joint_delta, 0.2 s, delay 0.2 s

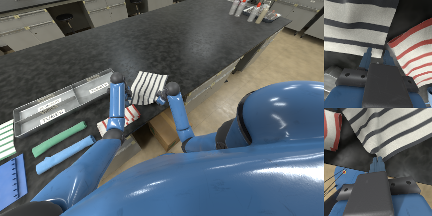R joints -2 5 126 13 -108 -31, 498 -156 828, 38 23 -90, 63 -78 6, 2. L joints -18 35 77 0 -111 -99, 604 40 793, 2 -1 -100, -88 47 -2, 37. Torso joints 540. Base. Head -21 59. Camera 93 -25 1451, 48 -19 -86, -36 -93 0

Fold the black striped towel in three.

R500500499500500500499 L500496503500502500496 B500500500
